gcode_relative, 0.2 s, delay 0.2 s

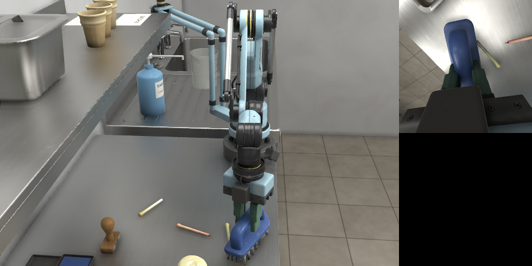R 293 307 67, 0 0 -100, 36 -93 0, 25. Camera 865 904 699, -54 -72 -45, -79 61 -3

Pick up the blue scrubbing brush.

G91 G1 X10.0 Y-30.2 Z-0.3 A-0.3 B0.3 C-4.1 S0.0
